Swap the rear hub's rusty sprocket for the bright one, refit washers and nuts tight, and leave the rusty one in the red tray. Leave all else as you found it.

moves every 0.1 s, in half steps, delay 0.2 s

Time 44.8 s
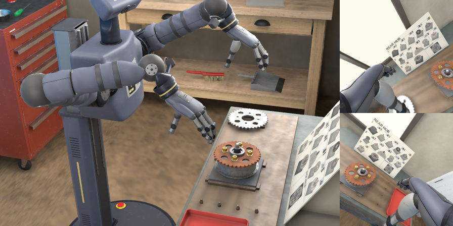C528 R509680552500600500595500468096t515488623i521606624m504606625r487607622l472604602e406643553 L556664629500600500405500532096t515512623i521394624m504394625r487393622l472396602e535641714

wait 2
Re499496498 L500502500e503496501
R500502500e498492496 Le506492504
Re498488494 Le507488506
Re499486492 Le509486505
Re499484492 Le509482505
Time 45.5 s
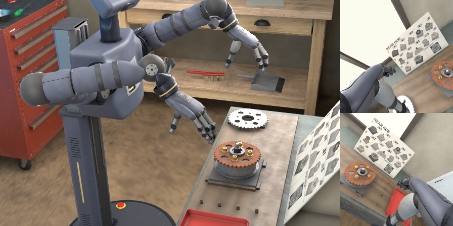C528 R509680552500600500595500468096t515488623i521606624m504606625r487607622l472604602e406641553 L556664629500600500405500532096t515512623i521394624m504394625r487393622l472396602e536639715

Re499482492 Le509480507
Re499480492 Le509480507
Re499480492 Le510480504
Re499480492 Le509480505
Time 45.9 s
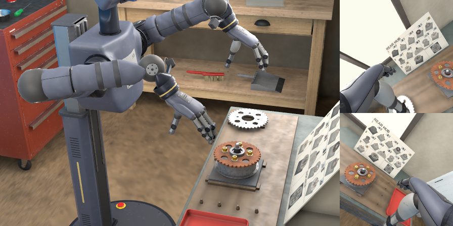C528 R509680552500600500595500468096t515488623i521606624m504606625r487607622l472604602e406637551 L556664629500600500405500532096t515512623i521394624m504394625r487393622l472396602e538635716

Re500482494 Le508482503
R500498500e500486496 Le506484504
Re500488496 L500498500e503486503
Le503490501
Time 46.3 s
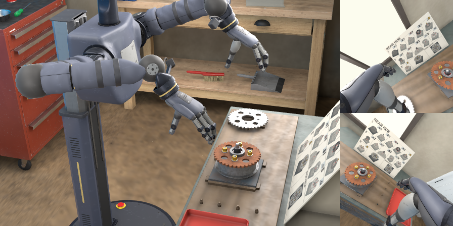C528 R509679552500600500595500468096t515488623i521606624m504606625r487607622l472604602e406634549 L556664629500600500405500532096t515512623i521394624m504394625r487393622l472396602e540631717

hold
hold
hold
hold
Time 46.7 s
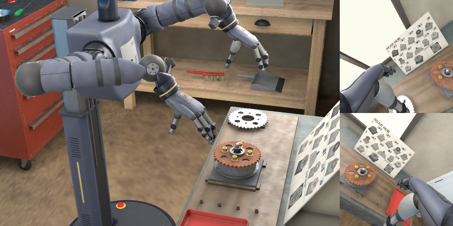C528 R509680552500600500595500468096t515488623i521606624m504606625r487607622l472604602e406633549 L556664629500600500405500532096t515512623i521394624m504394625r487393622l472396602e540630717

hold
B499500496
B498500488
B497500479
R496500500 B496500470
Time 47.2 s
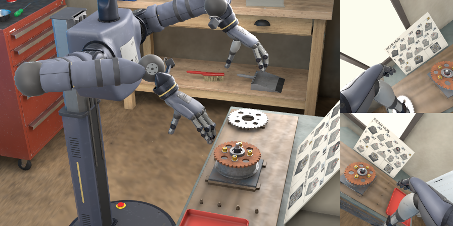C528 R507680551500600500594500467096t515488623i521606624m504606625r487607622l472604602e404632550 L555664628500600500406500533096t515512623i521394624m504394625r487393622l472396602e540630716

B495500462
R497498499 L497498499 B494500455
R497498499 B493500448
B492500442
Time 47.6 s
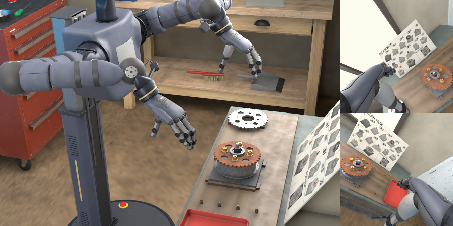C528 R490680544500600500590500457096t515488623i521606624m504606625r487607622l472604602e387633554 L546664615500600500410500543096t515512623i521394624m504394625r487393622l472396602e541630704

L497500499 B490501436
B490501430
R496500502 B489501426
L498498501 B489501423
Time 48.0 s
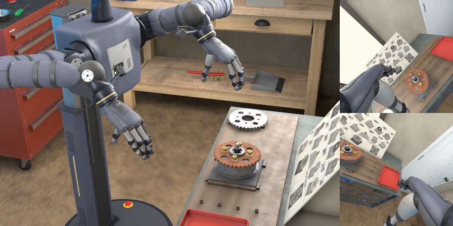C528 R453679536500600500579500438096t515488623i521606624m504606625r487607622l472604602e359633566 L524664593500600500421500562096t515512623i521394624m504394625r487393622l472396602e539630684

B489501421
B489501419
B488501418
B488501418
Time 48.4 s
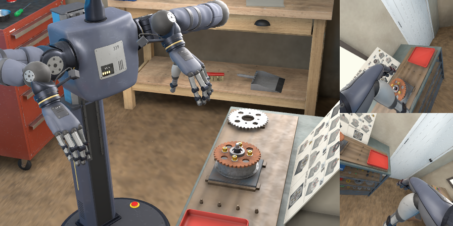C528 R418680536500600500564500423096t515488623i521606624m504606625r487607622l472604602e329633588 L499664577500600500436500577096t515512623i521394624m504394625r487393622l472396602e532630659

B488501419
B488501420
B489501423
B490501427
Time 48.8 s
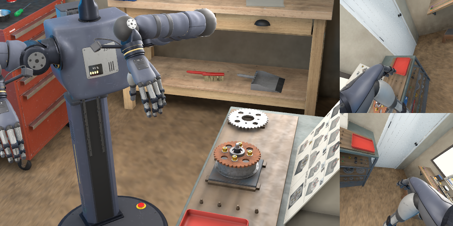C528 R377680546500600500543500410096t515488623i521606624m504606625r487607622l472604602e304633618 L465664565500600500457500590096t515512623i521394624m504394625r487393622l472396602e518630637

B490501432
B491501437
B492501443
L503500501 B493501449
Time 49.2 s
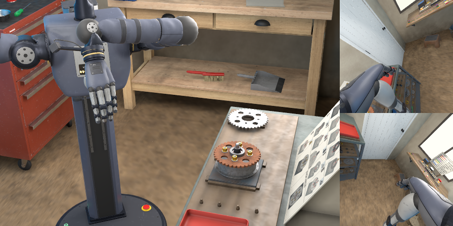C528 R346680562500600500523500403096t515488623i521606624m504606625r487607622l472604602e289633648 L436664562500600500477500597096t515512623i521394624m504394625r487393622l472396602e502630622

B494500457
R504498498 B495500464
L504500498 B496500472
B497500480
